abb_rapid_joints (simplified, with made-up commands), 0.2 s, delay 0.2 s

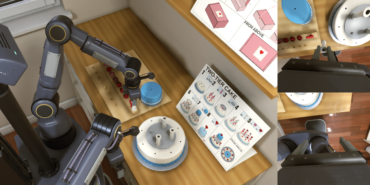R joints -38 -24 -2 123 -17 93 37, 200 -200 333, 0 0 -100, 0 -100 0, 110. L joints -15 29 9 103 -27 60 25, 428 89 195, 1 0 -100, -25 -97 0, 23. Torso joints 588. Base. Camera 95 -614 1238, 28 55 -78, 88 -47 -1
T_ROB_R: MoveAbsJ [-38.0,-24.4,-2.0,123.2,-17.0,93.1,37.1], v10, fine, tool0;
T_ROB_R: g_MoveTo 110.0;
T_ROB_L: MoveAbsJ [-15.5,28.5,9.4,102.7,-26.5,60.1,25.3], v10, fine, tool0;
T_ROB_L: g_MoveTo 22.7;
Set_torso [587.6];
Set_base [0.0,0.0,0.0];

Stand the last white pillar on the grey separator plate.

T_ROB_R: MoveAbsJ [-38.0,-24.4,-2.0,123.3,-17.0,93.0,37.0], v10, fine, tool0;
T_ROB_L: MoveAbsJ [-23.0,39.5,14.9,91.2,-28.2,65.0,24.0], v300, fine, tool0;
T_ROB_L: g_MoveTo 0.3;
